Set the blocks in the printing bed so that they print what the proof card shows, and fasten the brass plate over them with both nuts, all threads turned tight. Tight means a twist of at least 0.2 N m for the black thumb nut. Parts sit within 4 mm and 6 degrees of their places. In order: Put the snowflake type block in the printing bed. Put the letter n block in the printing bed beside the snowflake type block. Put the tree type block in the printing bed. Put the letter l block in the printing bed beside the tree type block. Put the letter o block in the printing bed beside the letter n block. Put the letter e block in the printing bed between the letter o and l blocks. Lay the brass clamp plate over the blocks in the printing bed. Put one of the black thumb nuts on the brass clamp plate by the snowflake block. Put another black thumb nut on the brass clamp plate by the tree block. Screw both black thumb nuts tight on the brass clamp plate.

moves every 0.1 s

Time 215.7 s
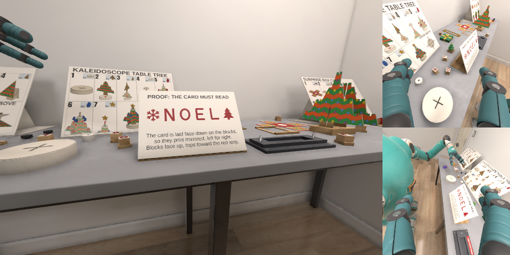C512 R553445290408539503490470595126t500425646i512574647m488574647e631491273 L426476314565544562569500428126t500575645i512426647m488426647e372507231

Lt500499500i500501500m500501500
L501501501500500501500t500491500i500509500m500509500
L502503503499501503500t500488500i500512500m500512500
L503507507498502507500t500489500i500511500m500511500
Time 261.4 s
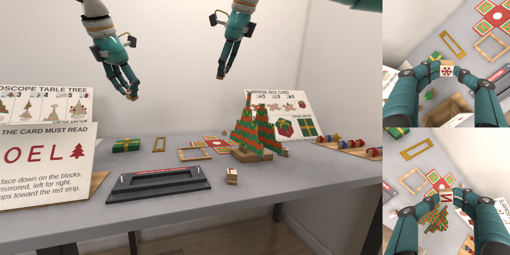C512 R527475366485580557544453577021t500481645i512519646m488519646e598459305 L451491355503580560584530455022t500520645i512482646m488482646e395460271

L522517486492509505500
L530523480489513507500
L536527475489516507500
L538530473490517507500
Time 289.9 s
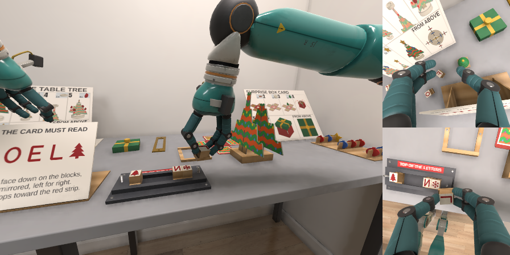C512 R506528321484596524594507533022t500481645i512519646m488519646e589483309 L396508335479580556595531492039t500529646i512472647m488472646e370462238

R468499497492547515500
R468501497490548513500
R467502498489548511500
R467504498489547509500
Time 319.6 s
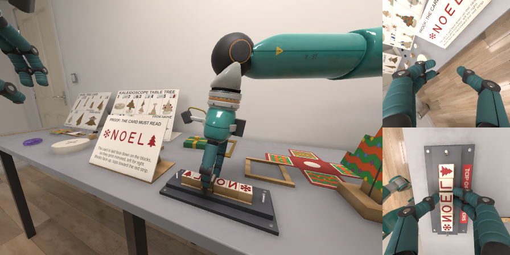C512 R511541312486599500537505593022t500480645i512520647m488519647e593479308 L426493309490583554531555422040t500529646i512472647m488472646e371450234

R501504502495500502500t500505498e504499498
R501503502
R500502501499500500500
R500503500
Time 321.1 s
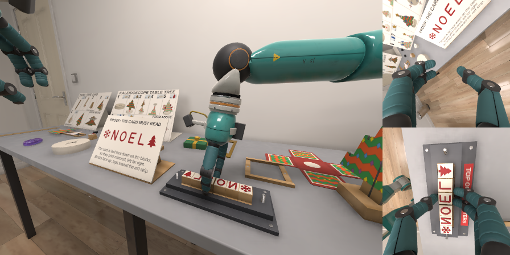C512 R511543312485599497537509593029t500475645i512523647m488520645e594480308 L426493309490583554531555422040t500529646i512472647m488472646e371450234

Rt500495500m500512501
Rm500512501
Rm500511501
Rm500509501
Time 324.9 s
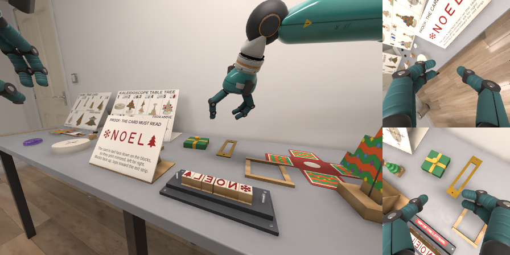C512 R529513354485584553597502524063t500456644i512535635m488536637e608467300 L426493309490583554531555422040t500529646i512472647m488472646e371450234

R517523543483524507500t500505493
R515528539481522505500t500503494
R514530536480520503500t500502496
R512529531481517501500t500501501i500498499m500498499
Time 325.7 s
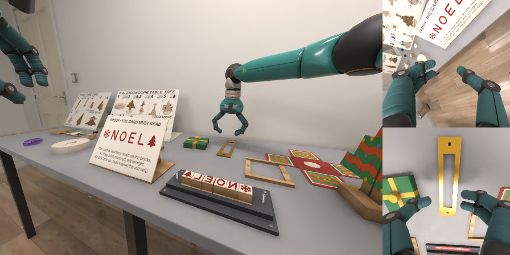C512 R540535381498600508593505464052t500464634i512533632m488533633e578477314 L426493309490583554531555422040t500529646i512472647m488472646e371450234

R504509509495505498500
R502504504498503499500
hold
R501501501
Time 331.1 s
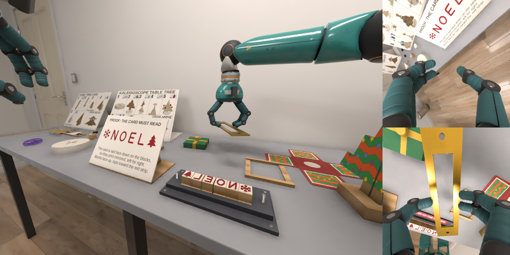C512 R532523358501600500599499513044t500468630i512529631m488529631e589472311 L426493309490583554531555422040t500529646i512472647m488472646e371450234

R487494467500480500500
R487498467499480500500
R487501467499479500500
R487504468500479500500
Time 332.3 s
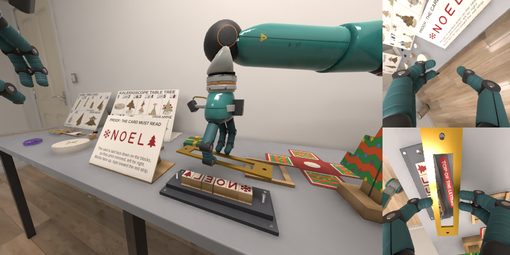C512 R517533319502600502555497584044t500468630i512529631m488529631e590478310 L426493309490583554531555422040t500529646i512472647m488472646e371450234

R493513482501489499500
R495510487500492499500
R497506491500495500500
R498504495500497500500
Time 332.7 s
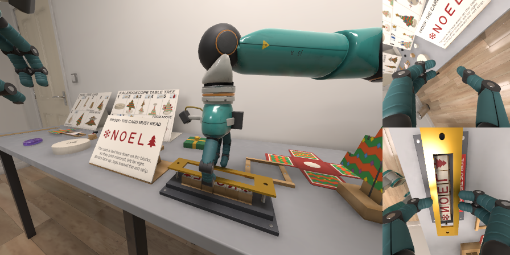C512 R514539311502600504541496591044t500468630i512529631m488529631e587480310 L426493309490583554531555422040t500529646i512472647m488472646e371450234

R499502497
R499500499
hold
hold
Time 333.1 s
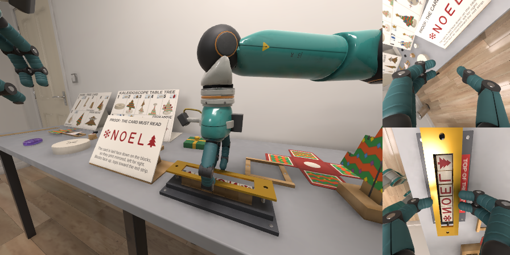C512 R513540311502600504540496592044t500468630i512529631m488529631e587481311 L426493309490583554531555422040t500529646i512472647m488472646e371450234

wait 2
R500501501499499500500
R500503502498499501500
R500504501
R500503500
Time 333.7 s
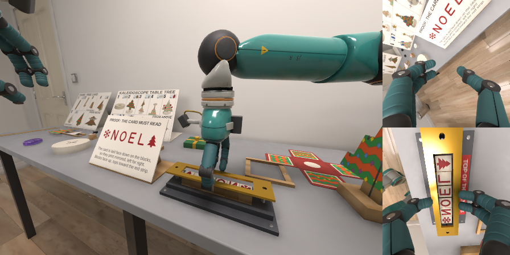C512 R513541311501600502539498592044t500468630i512529631m488529631e587482310 L426493309490583554531555422040t500529646i512472647m488472646e371450234

R500503500
R500503500
R500503500
R500503500
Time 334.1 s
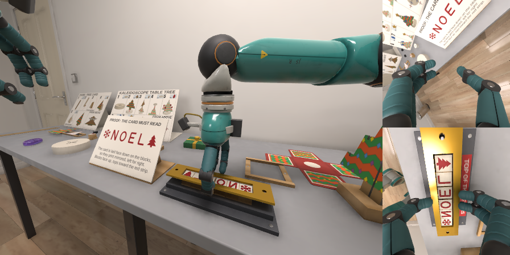C512 R513542311501600502539498592044t500468630i512529631m488529631e587483310 L426493309490583554531555422040t500529646i512472647m488472646e371450234

R500503500
R500503500
R500504500
R500505500
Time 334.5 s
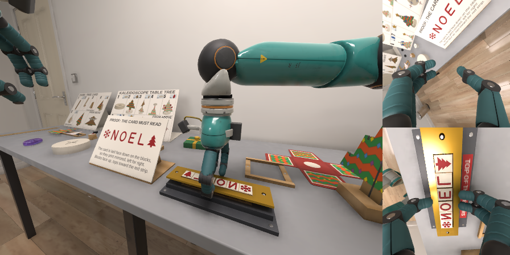C512 R513544311501600502539498592044t500468630i512529631m488529631e587483310 L426493309490583554531555422040t500529646i512472647m488472646e371450234

R500505500
R500505500
R500505500
R500504500
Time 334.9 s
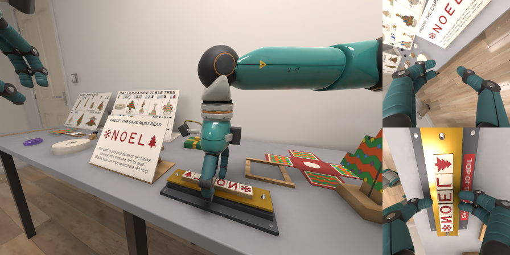C512 R514546312502600502539497592044t500468630i512529631m488529631e588484310 L426493309490583554531555422040t500529646i512472647m488472646e371450234

R500503500
hold
R500502500
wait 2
R500502500t500508497i500494498m500494498
Rt500499500i500499500m500499500
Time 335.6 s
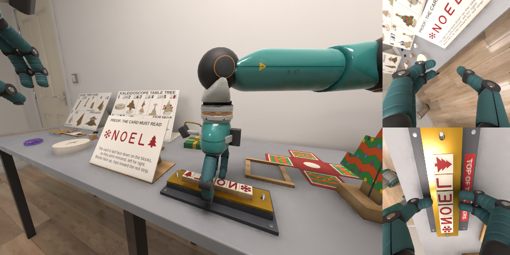C512 R514547312502600502539497592044t500468630i512529631m488529631e588485310 L426493309490583554531555422040t500529646i512472647m488472646e371450234

Rt500499501i500502500m500502500
Rt500497504i500503500m500503500
R501502499t500496506i500505501m500505501
Rt500499501i500505504m500505504
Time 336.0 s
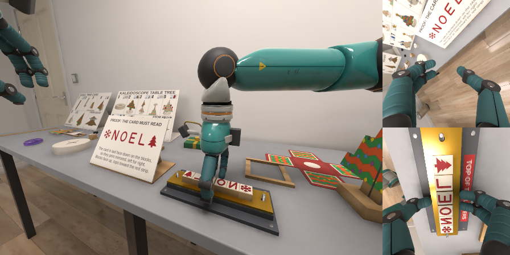C512 R513546312502600503539497592049t500465634i512531631m488531631e588485310 L426493309490583554531555422040t500529646i512472647m488472646e371450234

Rt500500499
hold
R501500499t500499500
R501494499
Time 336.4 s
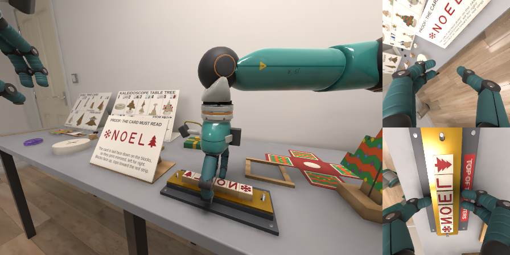C512 R514546312501600503539497592053t500465633i512535635m488535635e588485310 L426493309490583554531555422040t500529646i512472647m488472646e371450234

R500483501500500500500
R500471505502501501500
R497464516507503504500
R494466532513505509500
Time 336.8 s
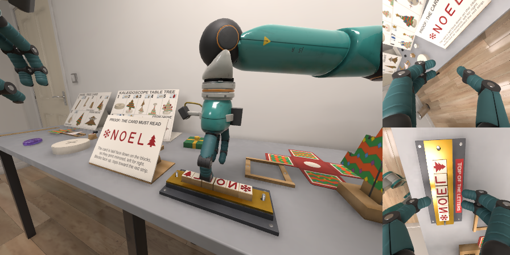C512 R513535315499600507541494591054t500464634i512535635m488535635e588479310 L426492309490583555531555422040t500529646i512472647m488472646e371450234

R492470544515507511500
R491471550514509510500
R491472551512509508500
R490472551510508508500
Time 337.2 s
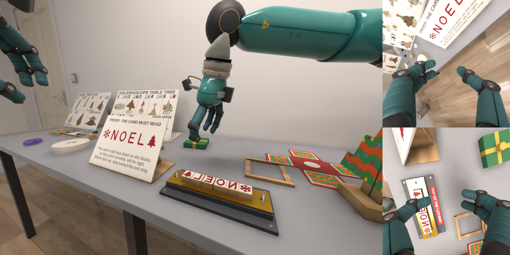C512 R509522336487595528553483583054t500464634i512535635m488535635e590474310 L426493309490583554531555422040t500529646i512472647m488472646e371450234

R490473549511508508500
R491474546514508509500
R493479537515506509500
R496486526513504508500
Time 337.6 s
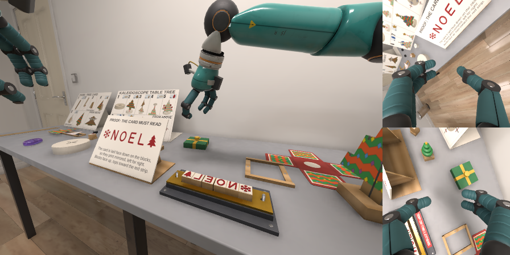C512 R504511356479586546564476573054t500464634i512535635m488535635e588472311 L426493309490583554531555422040t500529646i512472647m488472646e371450234

R498492517509503506500e504499498
R498496509505501503500
R499498504
R499501501501500501500
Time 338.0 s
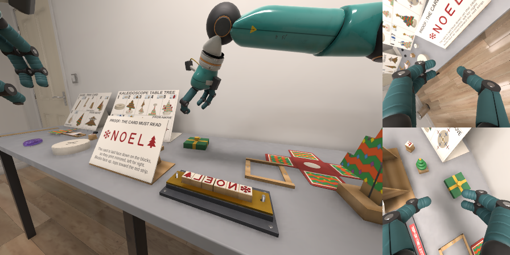C512 R503508361476580554567474569054t500464634i512535635m488535635e589472310 L426493309490583554531555422040t500529646i512472647m488472646e371450234

hold
hold
hold
B500501500
B502502500
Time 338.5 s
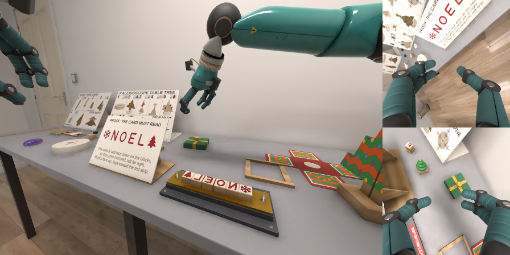C512 R503508361475580555568474569054t500464634i512535635m488535635e590472310 L426493309490583554531555422040t500529646i512472647m488472646e371450234

B504505500
B506508500
B508510500
B510512500
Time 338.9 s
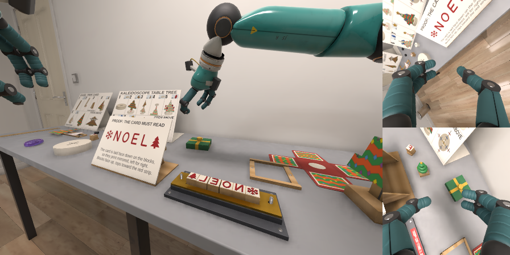C512 R503508361475580555568474569054t500464634i512535635m488535635e589472311 L426493309490583554531555422040t500529646i512472647m488472646e370450234

B511515501
B513517501
B515519500
B517521500
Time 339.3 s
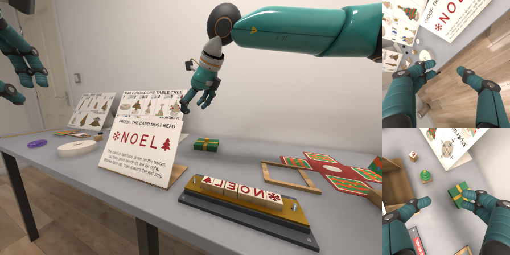C512 R503508361475580555568474569054t500464634i512535635m488535635e590472310 L426493309490583554531555422040t500529646i512472647m488472646e371450234

B518524501
B520526501
B522528501
B523529501
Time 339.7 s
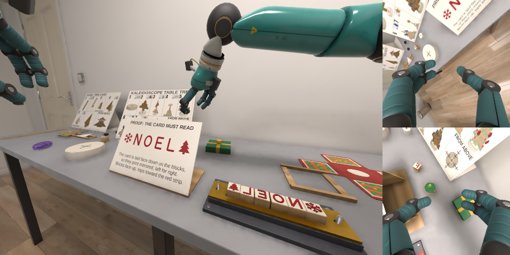C512 R503508361475580555568474569054t500464634i512535635m488535635e590472310 L426493309490583554531555422040t500529646i512472647m488472646e371450234

B524531501
B526533501
B527534501
B527535501
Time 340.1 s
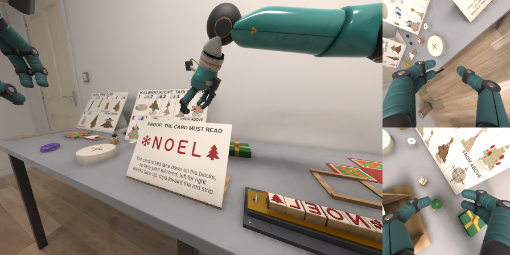C512 R503508361475580555568474569054t500464634i512535635m488535635e590472310 L426493309490583554531555422040t500529646i512472647m488472646e371450234

B528536501
B529537501
B530539501
B531540501
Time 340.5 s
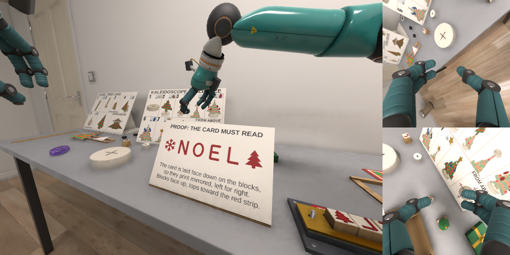C512 R503508361475580555568474569054t500464634i512535635m488535635e587472311 L426493309490583554531555422040t500529646i512472647m488472646e368450235

B531540501
B531539501
R501500500 B531540501
B531540501
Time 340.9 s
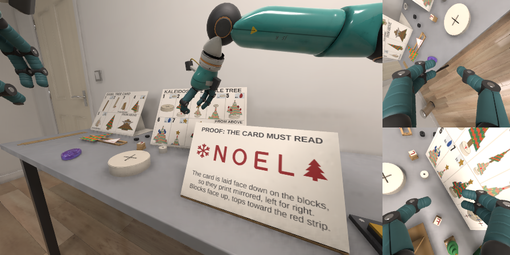C512 R503508361475580555568474569054t500464634i512535635m488535635e590472310 L426493309490583554531555422040t500529646i512472647m488472646e371450234

B531540501
B531540501
B531540501
B530539501
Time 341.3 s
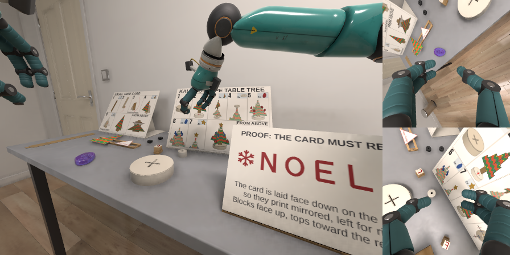C512 R503508361475580555568474569054t500464634i512535635m488535635e590472310 L426493309490583554531555422040t500529646i512472647m488472646e371450234

B529537501
B529536501
B529536501
B527535501
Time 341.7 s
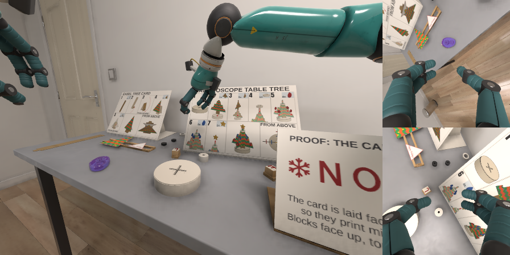C512 R503508361475580555568474569054t500464634i512535635m488535635e589472310 L426493309490583554531555422040t500529646i512472647m488472646e371450234

B526534501
B525532501
B524530501
B522529501
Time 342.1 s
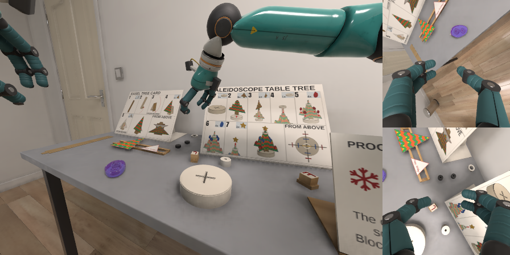C512 R503508361475580555568474569054t500464634i512535635m488535635e590472310 L426493309490583554531555422040t500529646i512472647m488472646e371450234

B521527501
B519525501
B518523500
B516520500
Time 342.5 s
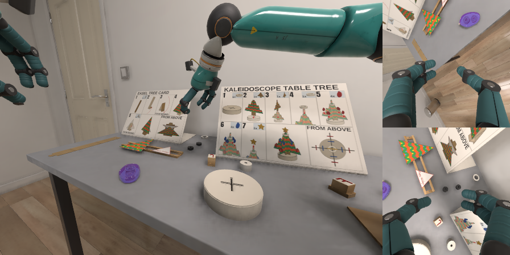C512 R503508361475580555568474569054t500464634i512535635m488535635e590472310 L426493309490583554531555422040t500529646i512472647m488472646e371450234

B514518501
B512516501
B511514500
B509511500
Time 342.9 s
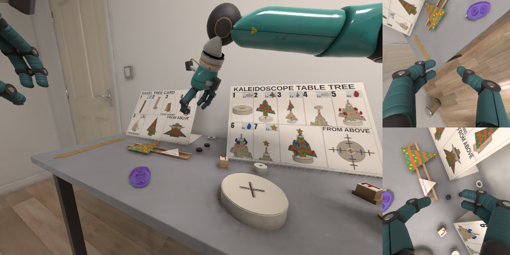C512 R503508361475580555568474569054t500464634i512535635m488535635e589472311 L426493309490583554531555422040t500529646i512472647m488472646e370450234

B507509500
B505506500
B503504500
hold
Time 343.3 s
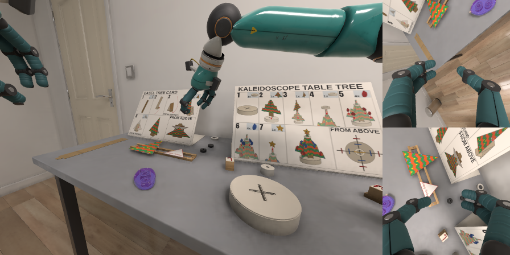C512 R503508361475580555568474569054t500464634i512535635m488535635e590472310 L426493309490583554531555422040t500529646i512472647m488472646e371450234

hold
hold
Rt500498502i500502502m500502502
Rt500489508i500512508m500512508
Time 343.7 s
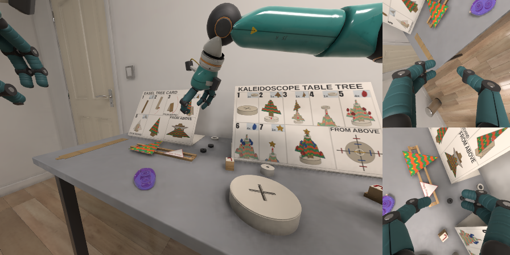C512 R503508361475580555568474569054t500464634i512535635m488535635e590472310 L426493309490583554531555422040t500529646i512472647m488472646e371450234

Rt500475513i500526512m500526512
Rt500468510i500529510m500529510
Rt500475505i500524505m500524505
Rt500486500i500512501m500512501
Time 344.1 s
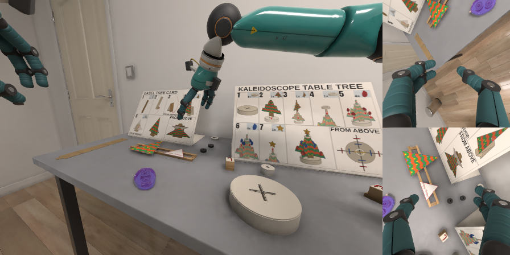C512 R503508361475580555568474569117t500432647i512566647m488566647e590472310 L426493309490583554531555422040t500529646i512472647m488472646e371450234

Rt500493499i500508499m500508499
Rt500496499
hold
Rt500500499i500500499m500500499
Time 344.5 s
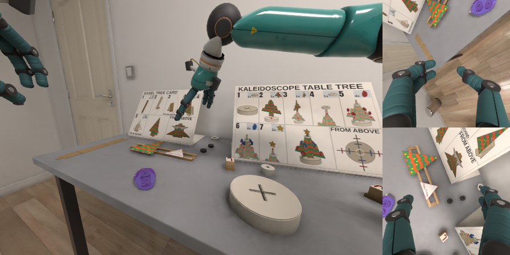C512 R503508361475580555568474569126t500425646i512573647m488573647e590472310 L426493309490583554531555422040t500529646i512472647m488472646e371450234

R500501500499501500500t500510500i500491500m500491500
R501502501497502501500t500512500i500488500m500488500
R501504502494505501500t500512500i500488500m500488500
R503507504491509502500t500509500i500489500m500489500
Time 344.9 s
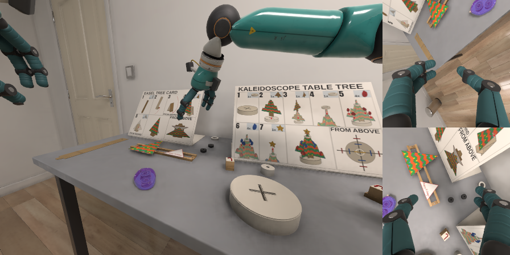C512 R504509361476581553570477568112t500435646i512564647m488564647e589472311 L426493309490583554531555422040t500529646i512472647m488472646e371450234

R503510505489511502500t500506500i500489500m500489500
R504512506487513502500t500505500i500488500m500488500
R504512506488514503500t500505500i500489500m500489500
R504512506489515503500t500507500i500488500m500488500
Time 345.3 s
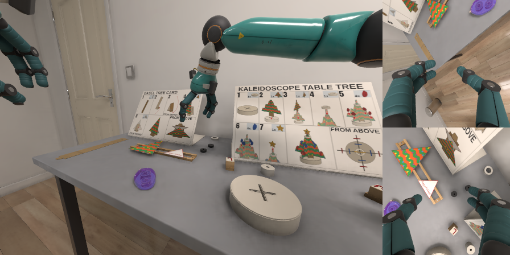C512 R505514363482590541583492555088t500444646i512549647m488549647e584474312 L426493309490583554531555422040t500529646i512472647m488472646e371450234

R505513506489517503500t500508500i500488500m500488500
R504514506490518503500t500509500i500488500m500488500
R505515506492518503500t500509500i500488500m500488500
R505515506493518504500t500509500i500488500m500488500
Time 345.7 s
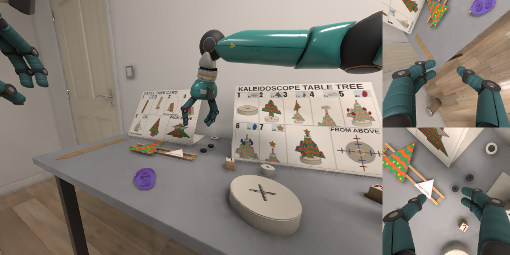C512 R508521365487594531595502532065t500453646i512536647m488535647e580477313 L426493309490583554531555422040t500529646i512472647m488472646e371450234

R506515506493519504500t500509500i500490500m500490500
R506515506493519503500t500511500i500495500m500495500
R505515506492518502500t500512500i500496500m500496500
R504514507491518501500t500512500
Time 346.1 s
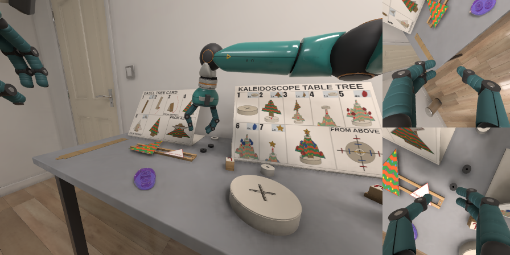C512 R510527368491597523600509504044t500465646i512527647m488527647e577480313 L426493309490583554531555422040t500529646i512472647m488472646e371450234

R504513506491517500500t500503499i500495499m500495499
R504513506490517499500t500509497i500491498m500491498
R504512505490515498500t500503500i500500499m500501500
R503510505490514498500i500503500m500503500
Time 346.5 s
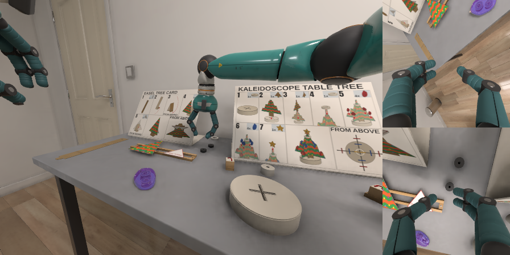C512 R512533370496599510597506478029t500475644i512520646m488520646e570481315 L426493309490583554531555422040t500529646i512472647m488472646e371450234

R503508505492511498500i500505501
R502506503494508498500
R501504502497505498500
R501502501499503499500
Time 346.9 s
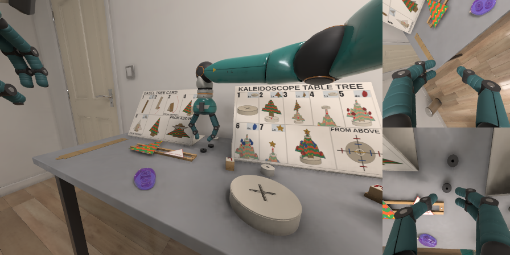C512 R513536371500600501594501465034t500474646i512525646m488525646e563481315 L426493309490583554531555422040t500529646i512472647m488472646e371450234

R501501501
hold
R500500500500500500500
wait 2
R500501500t500501499i500499500
R499505500t500503499m500499500
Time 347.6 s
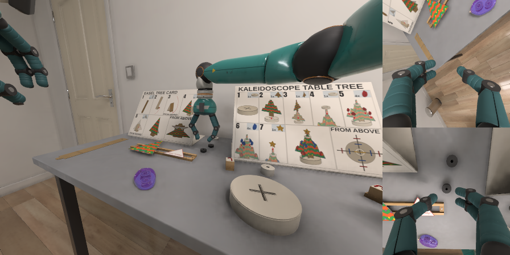C512 R513536371500600500593500463034t500474646i512525646m488525646e563481315 L426493309490583554531555422040t500529646i512472647m488472646e371450234

R499511500499501500500t500506498i500496499m500497499
R499519500t500501500i500499500m500499500
R498523499t500498501
R499521499t500497501m500500501
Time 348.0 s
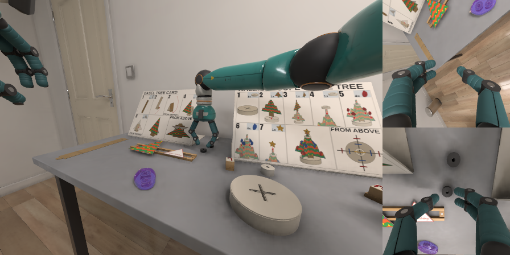C512 R513544371500600499593500463030t500477645i512523646m488524646e561484315 L426493309490583554531555422040t500529646i512472647m488472646e371450234

R500516500t500503501i500497501m500497501
R500510501i500496500m500490500
R500505500t500505500i500495500m500493500
Rt500506500i500494500m500495500
